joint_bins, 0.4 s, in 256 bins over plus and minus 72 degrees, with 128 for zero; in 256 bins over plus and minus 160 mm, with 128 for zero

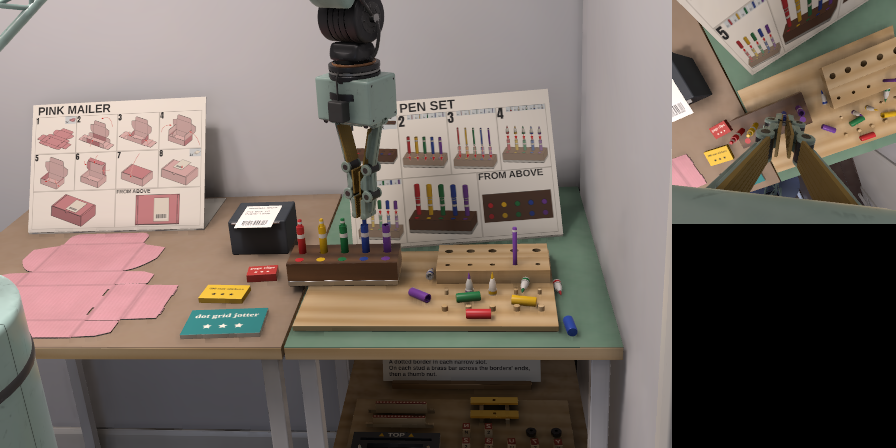R joints 30 53 94 0 34 0, 749 -423 931, -2 1 -100, -51 -86 0, 6. Torso joints 252. Base. Camera -761 -641 1519, 91 16 -38, 14 -99 -9

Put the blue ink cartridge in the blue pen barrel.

128 130 127 128 127 128 1 128 128 128 128
